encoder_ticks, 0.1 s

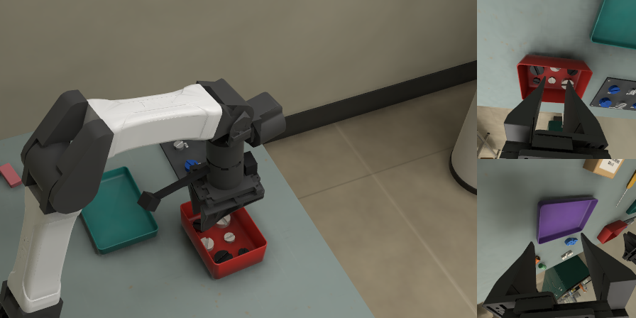R joints 43 -18 133 31 77 30, 231 -64 91, 26 53 -81, -35 83 44, 75. L joints -10 17 91 68 91 -12, 378 369 92, 7 3 -100, 3 100 3, 34. Camera 38 -350 1120, 33 59 -74, 90 -42 6
2532,1839,3564,2397,2929,2384,75,1931,2241,3084,2816,3080,1910,34

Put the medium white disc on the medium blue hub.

2532,1839,3564,2397,2929,2384,75,1929,2261,3074,2816,3080,1929,34
